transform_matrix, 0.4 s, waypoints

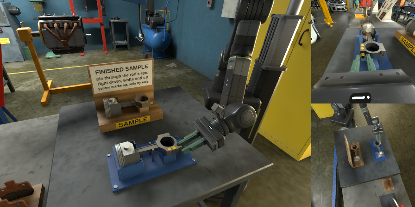R 313 596 55, 82 43 -38, 49 -86 9, 19. Base. Camera 350 1003 465, 12 -85 -52, -99 -14 1
matrix: 0.284 0.494 0.822 0.313 0.263 -0.864 0.428 0.596 0.922 0.095 -0.375 0.055; gripper: 0.019
base: 0.000 0.000 0.000

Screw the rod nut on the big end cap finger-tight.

matrix: -0.059 0.262 0.963 0.313 0.868 -0.463 0.179 0.595 0.493 0.847 -0.200 0.054
